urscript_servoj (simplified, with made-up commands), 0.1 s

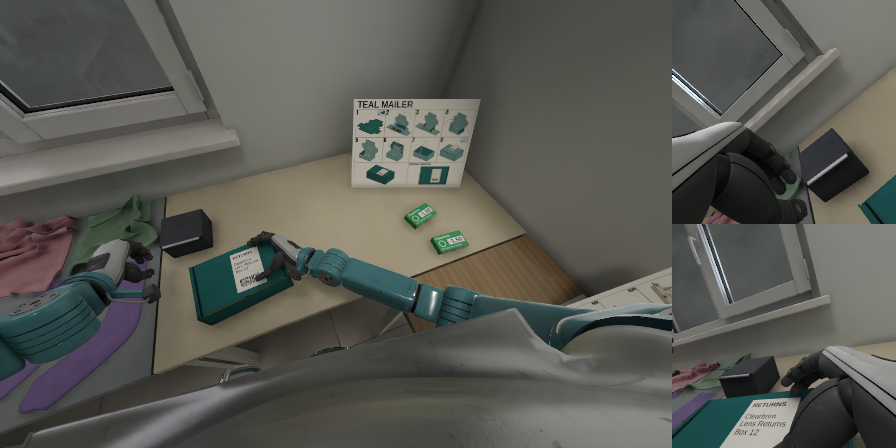R joints 22 10 -57 81 28 -9 56, 417 136 92, -3 88 -47, 98 12 16, 84, tips 16 -3 125, 22 97 125, 4 96 125. L joints 28 80 -60 137 -2 -68 95, 405 347 186, 30 8 -95, -92 -25 -31, 18, tips 16 -31 124, 21 -64 125, 4 -63 125. Torso joints 378. Base. Head -13 56. Camera 115 -16 643, 55 -12 -83, -22 -98 0
right: servoj([0.3768, 0.1677, -0.9976, 1.4105, 0.4823, -0.1572, 0.9837])
right: rq_move(32)
right: set_thumb([0.016, -0.003, 0.125])
right: set_index([0.022, 0.097, 0.125])
right: set_middle([0.004, 0.096, 0.125])
left: servoj([0.4849, 1.3919, -1.0458, 2.3882, -0.0369, -1.1876, 1.6616])
left: rq_move(208)
left: set_thumb([0.016, -0.031, 0.124])
left: set_index([0.021, -0.064, 0.125])
left: set_middle([0.004, -0.063, 0.125])
set_torso([0.378])
set_base([0.000, 0.000, 0.0000])
set_head([-0.2200, 0.9706])

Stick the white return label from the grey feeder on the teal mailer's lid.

right: servoj([0.3760, 0.1682, -0.9996, 1.4039, 0.4784, -0.1492, 0.9787])
right: rq_move(29)
right: set_thumb([0.008, -0.004, 0.124])
right: set_index([0.021, 0.097, 0.125])
left: servoj([0.4850, 1.3939, -1.0451, 2.3872, -0.0356, -1.1854, 1.6619])
left: rq_move(209)
left: set_index([0.021, -0.064, 0.126])
left: set_middle([0.004, -0.062, 0.125])
set_base([0.000, 0.000, -0.0001])
